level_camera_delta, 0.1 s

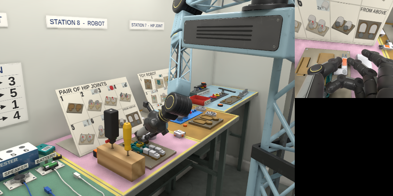R -22 463 1034, -52 68 51, 65 -8 76, 13, tips 0 -17 176, 30 61 178, 0 19 179, -30 -25 119. Camera 510, 0 27 96, 100 -1 0

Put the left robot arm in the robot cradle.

R500503500500500500487t500509497i500500500m500485494r500500500
